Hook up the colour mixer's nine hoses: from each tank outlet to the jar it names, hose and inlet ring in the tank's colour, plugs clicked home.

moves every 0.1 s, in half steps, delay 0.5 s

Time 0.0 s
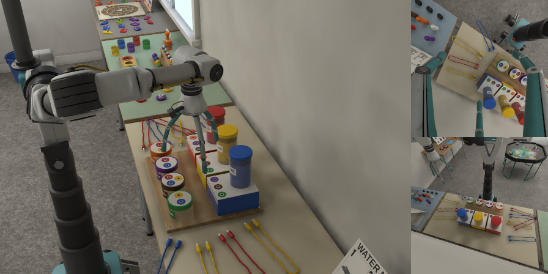C532 R483698539500600500469500595175t500404700i583548700m417548700e424613473

R496498502
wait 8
R498498501500498500500
R506498493500488500500t500506500i495497500m505497500
R514500481503474501500t500512500i490494500m510494500
R523502471505454502500t500512500i490494500m510494500
R527504465508436503500t500511500i491495500m509495500
R530502464512422502500t500511500i490495500m510495500
R530502464512416502500t500511500i490495500m510495500
R532504463513412499500t500511500i491495500m509495500
R533504460514410498500t500511500i491494500m509494500
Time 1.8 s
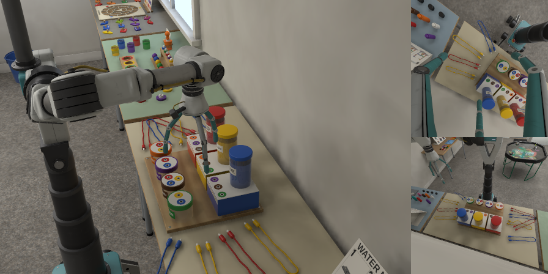C532 R484698538500600500463499593166t500410700i578545700m422545700e424614473

R534504458516408496500t500511500i491494500m509494500e507546486
R535504455516408496500t500511500i490494500m510494500e509540490
R535504455517410493500t500511500i490495500m510494500e510534494
R536504457517410493500t500511500i490494500m510494500e514528498
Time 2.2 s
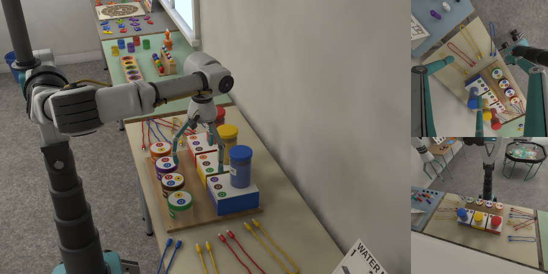C532 R489699532496600506429493570137t500426700i565538700m435538700e425621469

R536504457518410490500t500511500i490494500m510494500e516520502
R534504458520410490500t500512500i490494500m510494500e517518504
R534504458521410487500t500512500i490494500m510494500e518516506
R531504461521412487500t500512500i489494500m511494500e521514509
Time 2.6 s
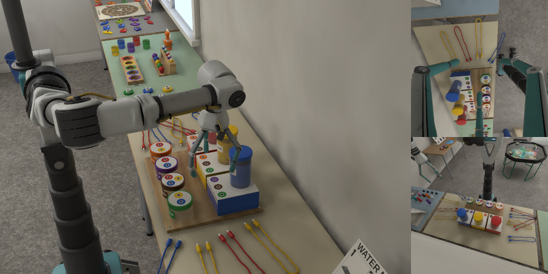C532 R495700525493599512403490523109t500440700i553531700m447531700e426627467

R530504464520418485500t500512500i489494500m511494500e522512510
R526502470518426486500t500513500i489494500m511494500e522508512
R521502472516438487500t500513500i489494500m511494500e522510510
R518500475513448490500t500506500i490494500m510494500e520508511
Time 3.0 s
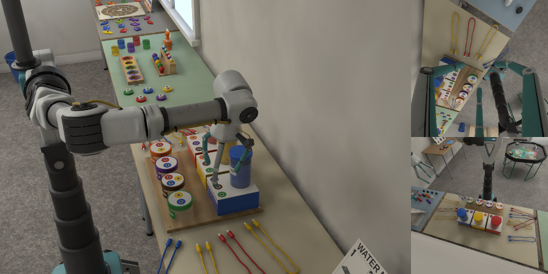C532 R502701517489598518405495470080t500454700i541523700m459523700e428631467

R516500480510462492500t500505500i495497500m505497500
R511500485506474493500t500504499i496498499m504498499
R507498491503486497500t500512497i488493496m512493496
R502498495t500500499i499499500m501500500
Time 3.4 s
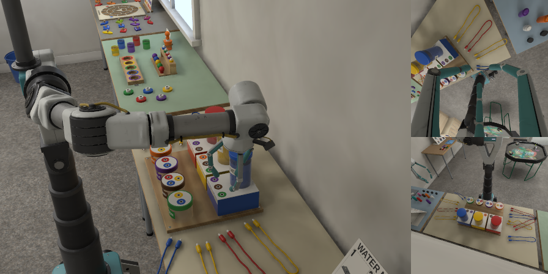C532 R508702511485596524431507428050t500471700i528516700m472516700e432632469

Rt500497501i502501501m498501501
hold
hold
R496496502
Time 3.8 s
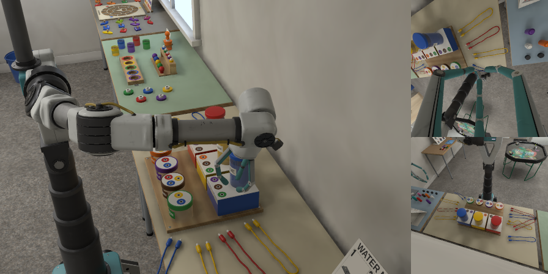C532 R511703507484595526452515414030t500480700i519511700m481511700e434633471

hold
hold
hold
hold
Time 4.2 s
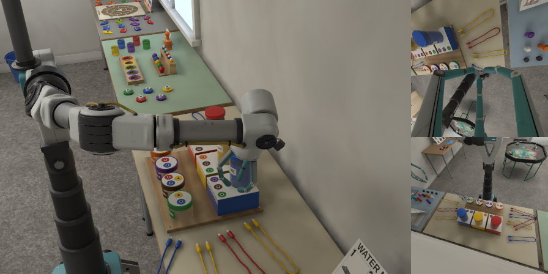C532 R512703506483595526454516413027t500480699i517510699m483510699e435633471

R493496503
R493494503
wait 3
B500501500
B500508499
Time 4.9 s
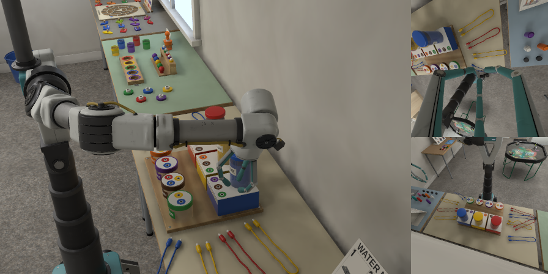C532 R512703506483595526454516413028t500480700i518510699m483510700e435633471

B500520499
B500533498
B500545497
B500555496
B500562495
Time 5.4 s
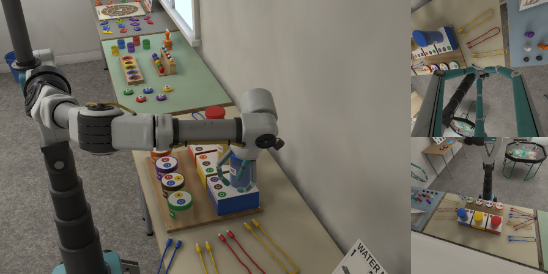C532 R512703506483595526454516413028t500480700i518510699m483510700e434633471

B500565495
B500564495
B499561496
B499555496
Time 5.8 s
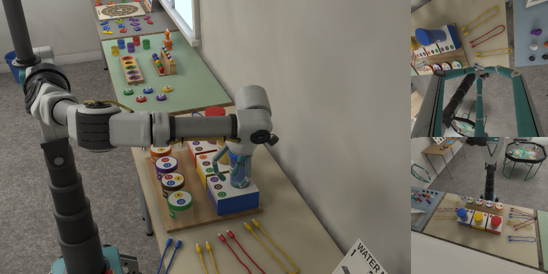C532 R508703516483595527453516413028t500480700i518510700m483510700e430633482

B500548497
R499502492 B500538497
B500526498
B500513499
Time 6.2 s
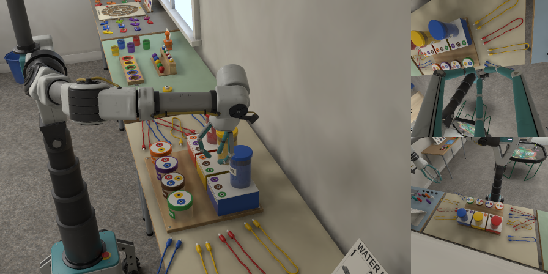C532 R497702542484595526452516414028t500480700i518510700m483510700e420632507

hold
hold
hold
hold
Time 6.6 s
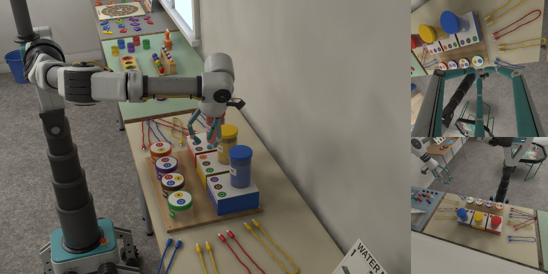C532 R491702559484595526451516414028t500480700i518510700m483510700e413633526

hold
hold
hold
hold
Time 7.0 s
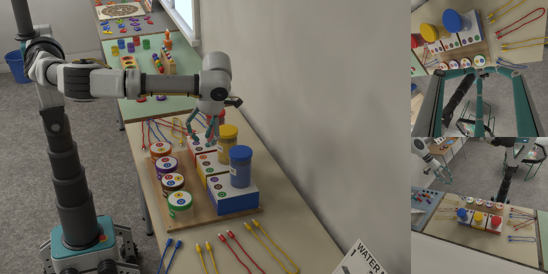C532 R490703562484595527451516414028t500480700i518510700m483510700e412633529

hold
hold
R496498502
R496504502e503504503
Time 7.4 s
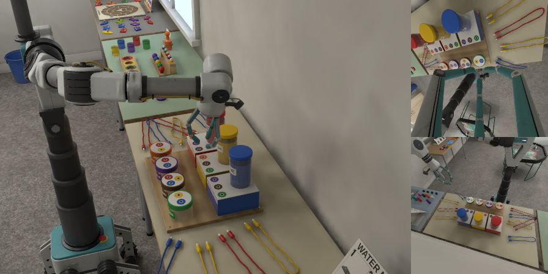C532 R490703562484595527451516414028t500480700i518510700m483510700e411633529

R496514502e504506505
R496524502e503516507
R496536502e503526507
R496548502e504540505
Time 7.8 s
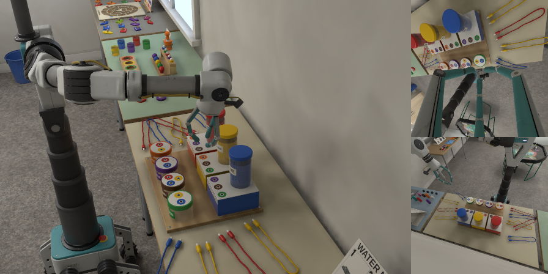C532 R490703562484595527451516414028t500480700i518510700m483510700e411633529

R496558502e504544505
R497564503e506550504
R497562503e506552504
R497560503e505556502
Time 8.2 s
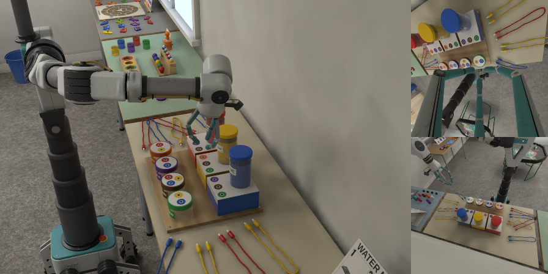C532 R490705562484595527451516414028t500480700i518510700m483510700e411634530

R496556502e505556502
R496554502e507558501
R496554502e506558500
R496554502e506558500
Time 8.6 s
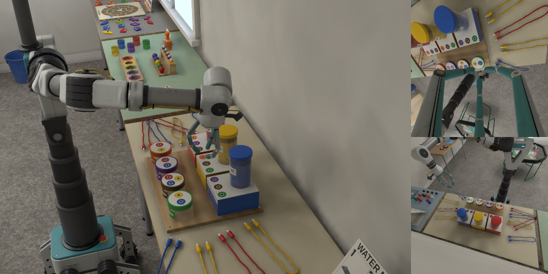C532 R489715562484595527451516414028t500480700i518510700m483510700e411640530

R496556502e506558500
R496554502e509560501
R497554503498500501500e508562499
R496550502e508560499
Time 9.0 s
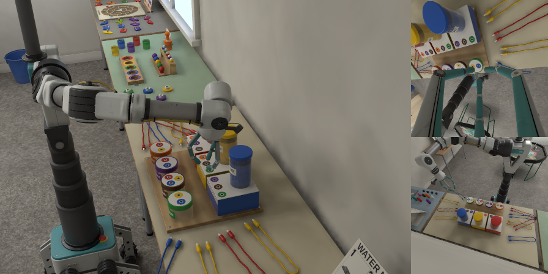C532 R490726562484595527451516414028t500480700i518510700m483510700e412649530

R496552502e508560499
R496552502e507560497
R496550502e507558497
R496548502e507558497
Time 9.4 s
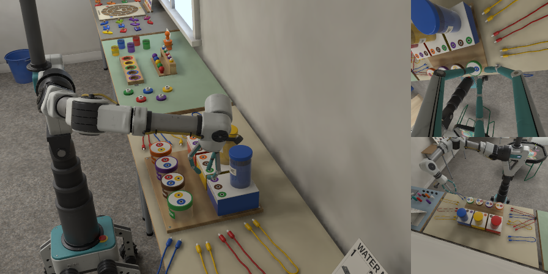C532 R490736562484595527451516414028t500480700i518510700m483510700e412659530

R496548502e507560497
R496550502e507564495
R496550502e507564495
R496548502e504564494
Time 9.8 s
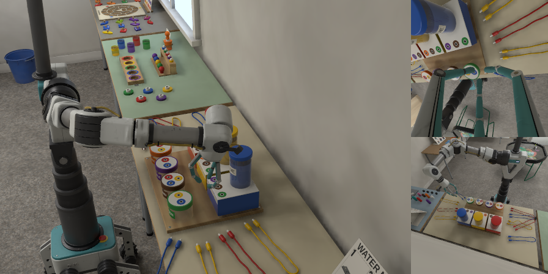C532 R490745562484595526451515414028t500480700i518510700m483510700e412669529

R496544502e504564494
R496536502e504562494
R496522502502500499500e503548497
R494510500
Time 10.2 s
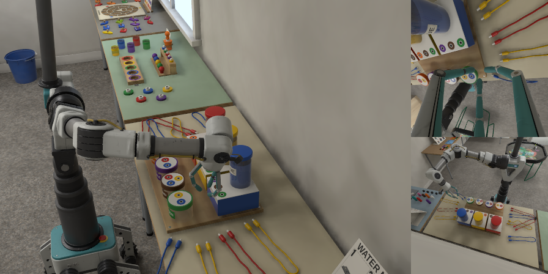C532 R490754562484595526451515414028t500480700i518510700m483510700e412679528

hold
R494496502
hold
hold
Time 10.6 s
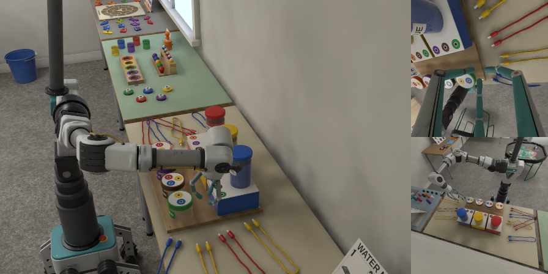C532 R490762562484595526451515414028t500480700i518510700m483510700e412689527

hold
hold
R504516494503488497500
R511532485506474493500
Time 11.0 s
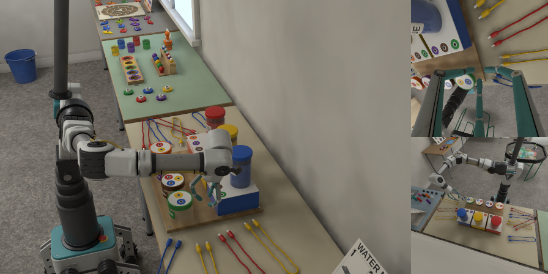C532 R489763562485595527451516414028t500480700i518510700m483510700e412693526

R518552475513456490500
R524564468518440486500
R530578462523428482500
R534586458525420477500
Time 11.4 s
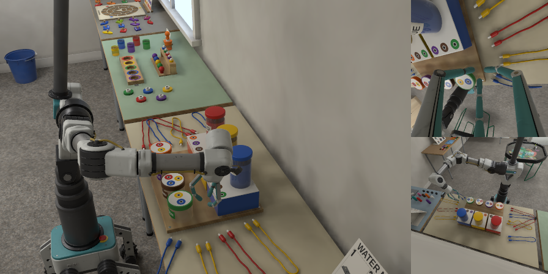C532 R490764562484595527451516414028t500480700i518510700m483510700e412693526

R532584458525422477500
R530576462525428477500
R524562468521440478500
R519550477516450482500
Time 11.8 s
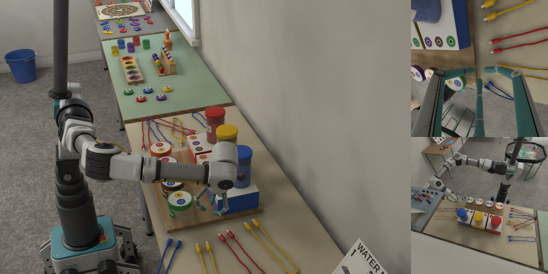C532 R493773558482594530477526406028t500480700i518510700m483510700e415695527

R513536484512464486500
R508526488507476491500
R504514494504488494500
R500506496
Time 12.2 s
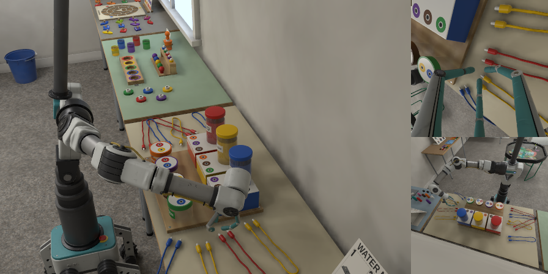C532 R499787551479591536523540411028t500480700i518510700m483510700e424700531

hold
hold
hold
R494498502
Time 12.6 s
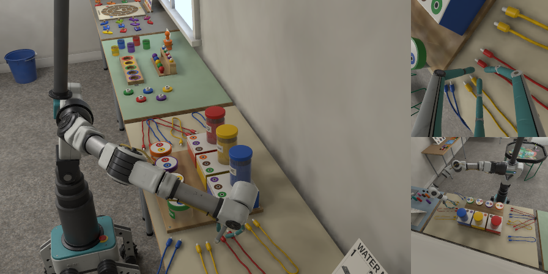C532 R502794548478590538544544421028t500480700i518510700m483510700e430704535

hold
R498504512
R507518527
R509528533
R506534526
R499528513
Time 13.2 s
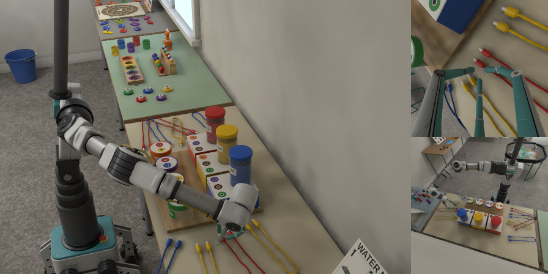C532 R502795548478590538545544422028t500480700i518510700m483510700e431705535

R496522506
R495514504
R494506507
R492504508
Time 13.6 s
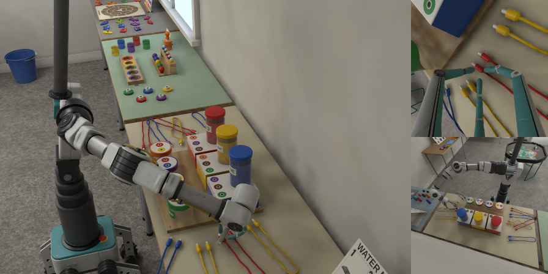C532 R504798551478590538545544422028t500480700i518510700m483510700e433706536

R489502509
R489502509503500501500t500504499i496498499m504498499
R489504509508500503500t500508498i491495497m509495497
R490504508511500506500i491495497m509495497
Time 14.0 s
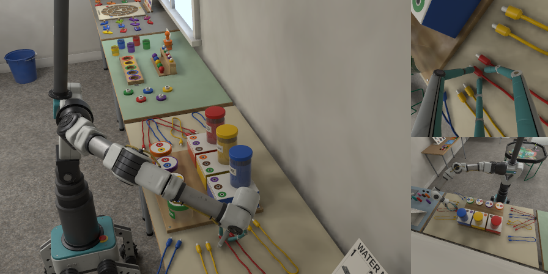C532 R504802553478590538545544422028t500479700i518510700m483510700e434707537

R492504506515500509500
R491504504517500510500
R492504506517500510500t500504499i494496498m506496498
R493502505514500507500t500505499i493495498m507495498
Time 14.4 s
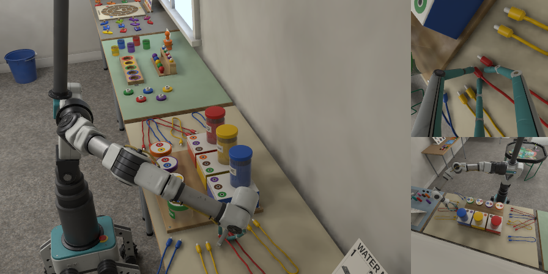C532 R503802554478589539545545423025t500480699i516509699m484509699e433707537

Rt500507499i490494497m510494497
Rt500508498i489494496m511494496
R493498505t500510497i488493495m512493495
Rt500510497i486492495m513492495
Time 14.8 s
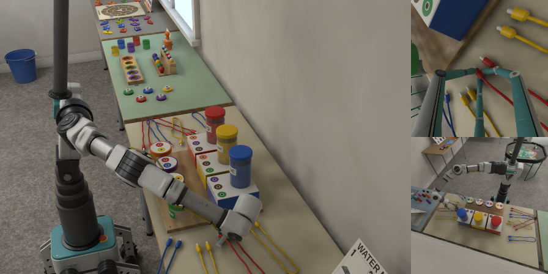C532 R502802555474584547542554427016t500484698i512507698m488507698e436710539

hold
hold
hold
R495476504t500514496i481489492m519489492e508492508
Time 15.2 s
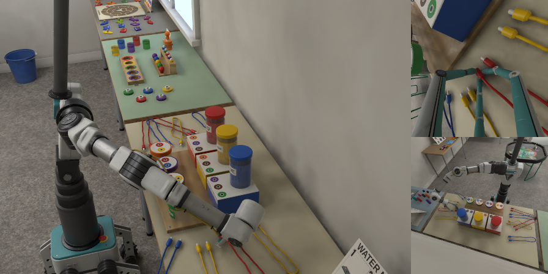C532 R502802556471581551541559430015t500485698i511507698m489507698e439714541

R496448506t500515495i480488491m520489491e505474507
R498410510t500516494i479488490m522488490e497456503
R496382512497500499500t500516494i477487489m523488490
R497360519494500496500t500517494i476486489m524487489
R499348524491502493500t500518494i475486488m525486488
